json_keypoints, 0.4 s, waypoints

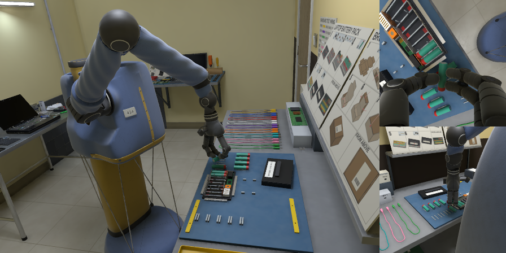R 620 32 868, 16 -4 -99, -95 26 -17, 10, tips 0 -18 159, 15 15 160, -15 15 160. Base. Camera 1243 -868 1454, -61 71 -36, 78 62 -10
{"arm": {"points": [600.7, 37.4, 986.2, 634.4, 28.0, 870.4, 605.4, 36.0, 865.3], "thumb": [0.0, -17.6, 158.8], "index": [15.2, 15.4, 160.1], "middle": [-15.2, 15.3, 160.3]}, "base": [0.0, 0.0, 0.000]}

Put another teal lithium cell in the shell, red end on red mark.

{"arm": {"points": [614.0, 0.0, 986.8, 641.1, 12.1, 870.1, 623.1, 3.9, 866.8], "thumb": [0.0, -11.3, 154.8], "index": [15.2, 10.3, 157.9], "middle": [-15.2, 10.9, 157.9]}}
